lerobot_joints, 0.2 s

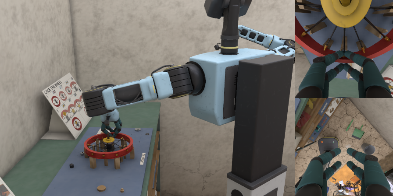R joints 112 88 -85 127 -72 111 -48, 332 -341 333, 0 0 -100, 1 -100 0, 13, tips 19 -14 131, 19 15 131, -19 15 131, -19 -14 131. L joints 67 57 -81 96 -100 68 89, 513 243 88, 14 -18 -97, 64 77 -5, 0, tips 18 8 129, 19 -7 129, -19 -6 129, -19 5 129. Torso joints 753. Base. Camera -688 904 683, 77 -56 -30, -59 -81 -2
{"right_j1.pos": 112.2, "right_j2.pos": 88.1, "right_j3.pos": -85.1, "right_j4.pos": 127.0, "right_j5.pos": -72.3, "right_j6.pos": 110.8, "right_j7.pos": -48.1, "right_grip.pos": 11, "right_thumb_x.pos": 19.0, "right_thumb_y.pos": -14.4, "right_thumb_z.pos": 130.7, "right_index_x.pos": 18.6, "right_index_y.pos": 14.5, "right_index_z.pos": 131.0, "right_middle_x.pos": -18.6, "right_middle_y.pos": 14.7, "right_middle_z.pos": 130.6, "right_ring_x.pos": -18.6, "right_ring_y.pos": -14.0, "right_ring_z.pos": 130.6, "left_j1.pos": 67.1, "left_j2.pos": 57.0, "left_j3.pos": -81.3, "left_j4.pos": 95.9, "left_j5.pos": -100.1, "left_j6.pos": 67.8, "left_j7.pos": 88.7, "left_grip.pos": 0, "left_thumb_x.pos": 18.2, "left_thumb_y.pos": 7.9, "left_thumb_z.pos": 129.3, "left_index_x.pos": 18.6, "left_index_y.pos": -7.0, "left_index_z.pos": 129.3, "left_middle_x.pos": -18.6, "left_middle_y.pos": -5.6, "left_middle_z.pos": 128.8, "left_ring_x.pos": -18.6, "left_ring_y.pos": 4.9, "left_ring_z.pos": 129.1, "t1.pos": 753.4, "forward.pos": 0.0, "left.pos": 0.0, "turn_left.pos": 0.0}

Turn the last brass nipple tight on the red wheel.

{"right_j1.pos": 112.2, "right_j2.pos": 88.1, "right_j3.pos": -85.1, "right_j4.pos": 127.0, "right_j5.pos": -72.3, "right_j6.pos": 110.8, "right_j7.pos": -48.0, "right_grip.pos": 11, "right_thumb_x.pos": 19.1, "right_thumb_y.pos": -13.7, "right_thumb_z.pos": 130.8, "right_index_x.pos": 18.6, "right_index_y.pos": 14.1, "right_index_z.pos": 131.0, "right_middle_x.pos": -18.6, "right_middle_y.pos": 13.8, "right_middle_z.pos": 130.5, "right_ring_x.pos": -18.6, "right_ring_y.pos": -14.0, "right_ring_z.pos": 130.6, "left_j1.pos": 64.3, "left_j2.pos": 53.3, "left_j3.pos": -76.3, "left_j4.pos": 78.5, "left_j5.pos": -78.6, "left_j6.pos": 72.5, "left_j7.pos": 77.4, "left_grip.pos": 0, "left_thumb_x.pos": 18.4, "left_thumb_y.pos": -4.6, "left_thumb_z.pos": 122.7, "left_index_x.pos": 18.6, "left_index_y.pos": 13.2, "left_index_z.pos": 117.3, "left_middle_x.pos": -18.6, "left_middle_y.pos": 14.2, "left_middle_z.pos": 117.9, "left_ring_x.pos": -18.6, "left_ring_y.pos": -14.9, "left_ring_z.pos": 117.2, "t1.pos": 753.3, "forward.pos": 0.0, "left.pos": 0.0, "turn_left.pos": 0.0}
